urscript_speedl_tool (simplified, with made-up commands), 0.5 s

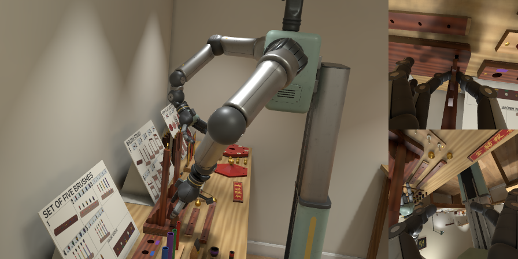R 66 483 1673, 52 70 -50, 76 -10 65, 60, tips 0 -39 137, 23 99 132, 0 38 139, -23 98 133. L -16 663 1318, -41 90 14, -17 8 -98, 1, tips 0 11 144, 23 -78 145, 0 -8 146, -23 -78 145. Base. Camera 743, 2 25 97, 100 -9 0

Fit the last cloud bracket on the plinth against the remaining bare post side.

right: speedl(in_tool([0.000, 0.000, 0.000, 0.00, 0.00, 0.00]), a=5)
right: rq_move(134)
right: set_thumb([0.000, 0.000, 0.000])
right: set_index([0.000, 0.000, 0.000])
right: set_middle([0.000, 0.000, 0.000])
right: set_ring([0.000, 0.000, 0.000])
left: speedl(in_tool([-0.007, 0.007, 0.007, -0.01, 0.00, -0.02]), a=5)
left: rq_move(255)
left: set_thumb([0.000, 0.000, 0.000])
left: set_index([0.000, 0.000, 0.000])
left: set_middle([0.000, 0.000, 0.000])
left: set_ring([0.000, 0.000, 0.000])
set_base([0.000, 0.000, 0.000])
